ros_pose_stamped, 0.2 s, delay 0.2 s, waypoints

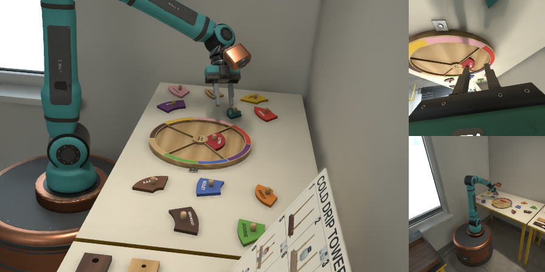R 550 204 91, 40 -53 -75, 80 61 0, 34. Base. Camera 1132 -1115 687, -39 80 -45, 88 46 6
pose: {position: {x: 0.5498, y: 0.2037, z: 0.0907}, orientation: {x: 0.414, y: 0.838, z: -0.160, w: 0.319}}
gripper: {position: 0.0336}
base: {forward: 0.0000, left: 0.0000, turn_left: 0.000}

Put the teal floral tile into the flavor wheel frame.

pose: {position: {x: 0.5285, y: 0.2894, z: 0.0879}, orientation: {x: 0.271, y: 0.896, z: -0.100, w: 0.336}}
base: {forward: 0.0000, left: -0.0001, turn_left: 0.000}
